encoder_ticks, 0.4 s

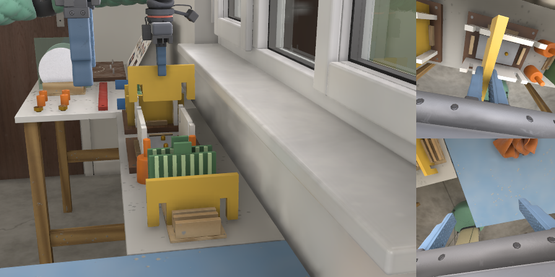R joints -15 126 23 117 122 -78 36, 617 -407 339, 0 0 -100, 0 -100 0, 110. L joints 98 50 -89 105 -84 95 -125, 768 246 211, 0 0 -100, 0 -100 0, 11. Torso joints 557. Base. Camera 650 -1039 445, 17 94 -31, 98 -18 0
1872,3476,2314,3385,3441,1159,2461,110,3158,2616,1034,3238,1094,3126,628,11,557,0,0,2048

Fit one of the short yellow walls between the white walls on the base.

1871,3477,2314,3384,3441,1159,2461,110,3148,2647,1034,3239,1083,3126,598,0,557,0,0,2048
